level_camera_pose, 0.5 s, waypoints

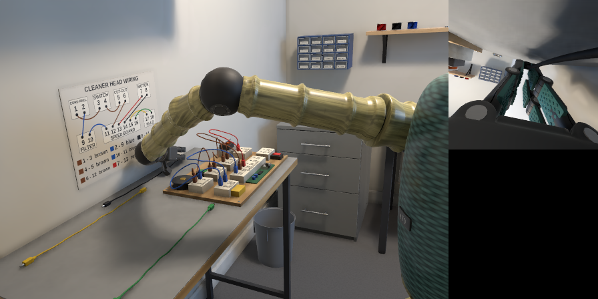R -206 461 1402, 35 33 88, -93 1 37, 11. Camera 499, -2 31 95, 100 6 0
R448615600535533588407501537011

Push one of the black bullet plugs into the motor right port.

R464588618523579556408498539000
